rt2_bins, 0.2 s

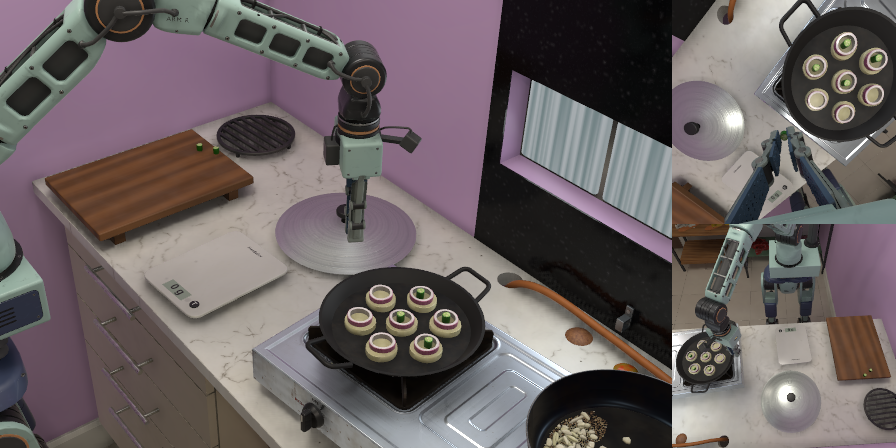R 565 -251 212, 0 1 -100, -48 -88 -1, 13. Base. Camera -231 -1235 1101, 50 65 -57, 80 -60 2

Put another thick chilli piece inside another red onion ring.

0 124 91 126 129 129 117 232 128 128 128
